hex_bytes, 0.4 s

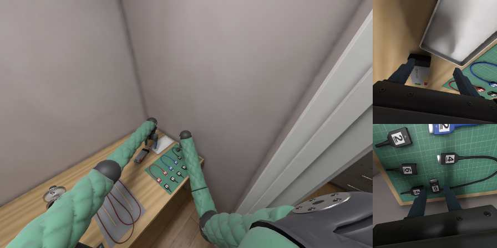R 11 803 658, 8 99 11, -82 0 57, 38. L -302 787 722, -14 95 -30, 91 0 -42, 86. Base. Camera 1651, 0 61 79, 100 0 0

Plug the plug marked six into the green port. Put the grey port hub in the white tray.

7DE8028DA80280281CA777886288DD7B481270A37D7FC7FF800
